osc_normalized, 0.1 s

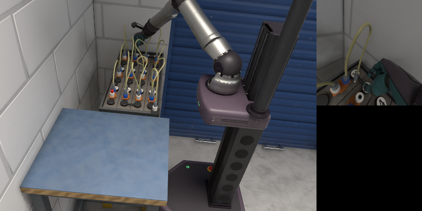R 498 -560 50, 27 12 -96, 37 -93 -1, 11, tips 15 29 124, 15 65 125, 6 44 74, -10 40 66, -21 39 59. Base. Camera 344 962 792, -2 -79 -61, -100 -5 9

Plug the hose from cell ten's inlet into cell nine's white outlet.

[0.007, 0.002, 0.001, 0.034, 0.019, 0.004, 0.78, 0.000, 0.000, 0.000, 0.000, 0.000, 0.000, 0.000, 0.000, 0.000, 0.000, 0.000, 0.000, 0.000, 0.000, 0.000, 0.000, 0.000, 0.000]
